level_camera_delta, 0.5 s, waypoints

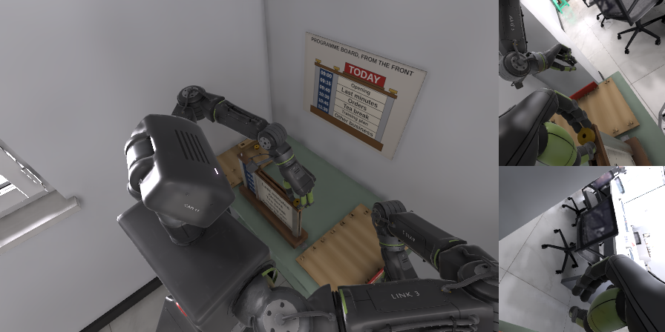R 285 800 234, -30 92 -23, 44 -8 -89, 13, tips 15 33 124, 24 61 125, 6 60 125, -10 40 66, -21 39 60. L 64 689 470, 0 100 1, -67 -1 74, 18, tips 16 -30 124, 24 -63 125, 7 -64 125, -10 -41 57, -22 -41 51. Base. Camera 939, -9 73 67, 99 12 0

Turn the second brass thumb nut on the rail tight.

R500500500500500500500t500500500i500501500m500500500r500500500l500500500 L501500501500592501486t499495499i500503499m500502500r500499499l500499499 B500500500
